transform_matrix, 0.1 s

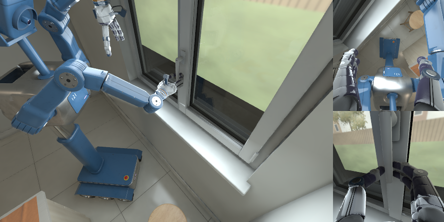R 719 92 1325, 42 91 0, 91 -42 0, 15, tips 0 -16 145, 12 15 146, -12 15 147. L 449 46 1516, 0 0 -100, 1 -100 0, 126, tips 0 75 145, 12 -74 147, -12 -74 147. Camera 751 -593 1794, -10 68 -73, 99 9 -5
right matrix: 0.001 0.908 0.420 0.719 -0.004 -0.420 0.908 0.092 1.000 -0.003 0.003 1.325; gripper: 0.015; thumb: 0.000 -0.016 0.145; index: 0.012 0.015 0.146; middle: -0.012 0.015 0.147
left matrix: 1.000 0.006 0.000 0.449 0.006 -1.000 -0.001 0.046 0.000 0.001 -1.000 1.516; gripper: 0.126; thumb: 0.000 0.075 0.145; index: 0.012 -0.074 0.147; middle: -0.012 -0.074 0.147

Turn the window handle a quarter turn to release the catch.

right matrix: 0.003 0.908 0.419 0.720 -0.002 -0.419 0.908 0.095 1.000 -0.003 0.000 1.324; gripper: 0.016; thumb: 0.000 -0.017 0.146; index: 0.012 0.016 0.147; middle: -0.012 0.016 0.147
left matrix: 1.000 0.005 0.000 0.451 0.005 -1.000 -0.002 0.050 0.000 0.002 -1.000 1.516
